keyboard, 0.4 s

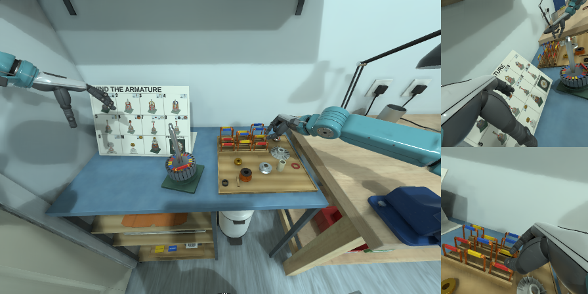R 196 362 477, -51 85 16, 5 -16 99, 4, tips 15 33 124, 16 61 126, 6 43 74. L -402 236 415, 15 99 -2, -57 7 -82, 96, tips 15 12 123, 21 -106 124, 4 -106 125. Base. Head -12 42. Camera 1303, 0 67 74, 100 0 0

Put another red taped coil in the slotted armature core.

R> f28
